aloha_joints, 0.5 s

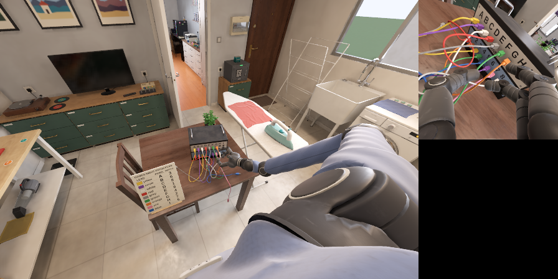R joints 23 74 -80 103 32 -13 126, 686 -511 883, 89 18 -42, 38 -80 46, 31, tips 0 -29 169, 15 46 178, -15 4 156. Torso joints 918. Base. Camera 123 -55 1738, 61 -39 -69, -54 -84 0
[0.401, 1.294, -1.391, 1.806, 0.550, -0.227, 2.207, 0.20, 0.000, -0.029, 0.169, 0.015, 0.046, 0.178, -0.015, 0.004, 0.156, 0.918, 0.000, 0.000, 0.000]

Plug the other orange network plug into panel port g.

[0.401, 1.294, -1.390, 1.806, 0.550, -0.227, 2.207, 0.27, 0.000, -0.029, 0.169, 0.015, 0.046, 0.178, -0.015, 0.025, 0.168, 0.918, 0.000, 0.000, 0.000]
